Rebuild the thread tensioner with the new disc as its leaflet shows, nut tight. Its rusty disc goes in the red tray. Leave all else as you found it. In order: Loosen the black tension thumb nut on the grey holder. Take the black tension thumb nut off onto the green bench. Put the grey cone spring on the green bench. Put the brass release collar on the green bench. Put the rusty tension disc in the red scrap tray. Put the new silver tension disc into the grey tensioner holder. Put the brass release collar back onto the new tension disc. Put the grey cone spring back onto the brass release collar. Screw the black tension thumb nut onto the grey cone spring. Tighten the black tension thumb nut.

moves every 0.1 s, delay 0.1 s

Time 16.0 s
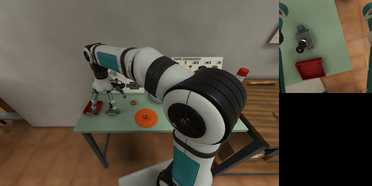C541 R456608358500600500404500471158t500410647i586472647m553573647r447573647l414472647e523536282 E483541

Ri523492486l477492486
Ri517494489l483494489
Ri512496490l488496490
hold
hold
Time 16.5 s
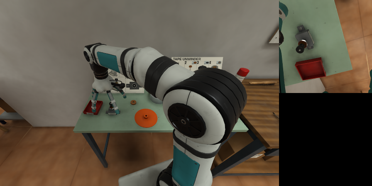C541 R456608358500600500404500471158t500410647i609464632m553573647r447573647l391464632e523536282 E483541

hold
R501501502500510500500t500503500m498498500r502498500
R500503504500521500500t500507500m496495500r504495500
R499505507500534500500t500509500m495493500r505493500
R499506509500544500500t500510500m494492500r506492500
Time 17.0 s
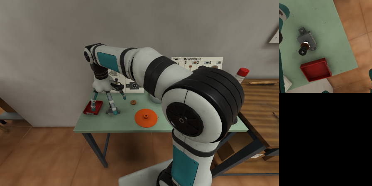C541 R456609359500600500401500486157t500414647i613463629m551570647r449570647l387463629e523536283 E483541

R499507511500549500500t500509500m494491500r506491500
R499507511501551501500t500507500m494491500r506491500
R500507510501551500500t500505500m494491500r506491500
R500507510500550500500t500505500m494491500r506491500
R499507511500550501500t500506500m493491500r507491500
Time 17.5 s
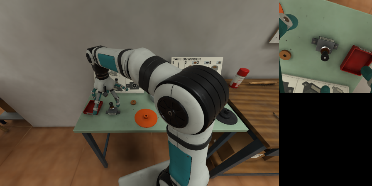C541 R455613364500600500428500569126t500427647i613463629m541557647r459557647l387463629e520537287 E483541

R499507511500550501500t500507500m493491500r507491500
R499507510500550500500t500508500m493491500r507491500
R499507510500551500500t500508500m493491500r507491500
R499507510501551500500t500509500m493491500r507491500
R499506510501550500500t500508500m493491497r507491497
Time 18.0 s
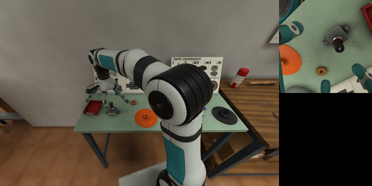C541 R453617370500600499515501599096t500438647i613463629m531543647r469543647l387463629e516539292 E483541

R499507510500550500500t500508500m493490493r507490493
R499508510500551500500t500509500m494491490r506491490
R499510509500551500500t500510499m494491489r506491489
R500511508501550501500t500511495m494492492r506492492
R500513507501550500500t500511491m498497496r502497496
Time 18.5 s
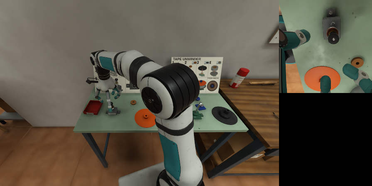C541 R452622376500600499589500545062t500452647i613463629m520528637r480528637l387463629e513541297 E483541

R500515506500548500500t500511489m498497499r502497499
R500515504500542500500t500510491m498497500r502497500
R501515502501534500500t500510495
R501511500501523500500t500503500i500500501m498497498r502497498l500500501
R501506500500514501500t500496502m499499500r501499500
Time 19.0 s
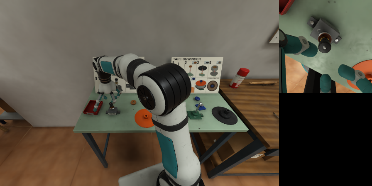C541 R452630379501600500594499465041t500470634i613463629m516522633r484522633l387463629e511543300 E483541

R501502500t500498499
R501500499500501500500t500502498
R501499499t500504498
Rt500504499
hold
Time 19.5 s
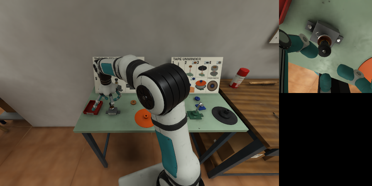C541 R451632379500600500589500453038t500471633i613463629m515521633r485521633l387463629e511543301 E483541

Rt500502500
R502499499
R503498499
hold
hold
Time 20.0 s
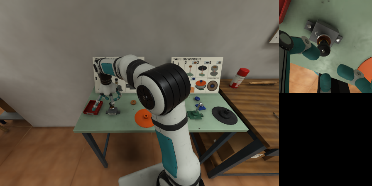C541 R452632379500600500589500454036t500474633i613463629m515521633r485521633l387463629e511543301 E483541

R501499499
hold
R500503499
R498509500
R497515501
R498518501
R499516500
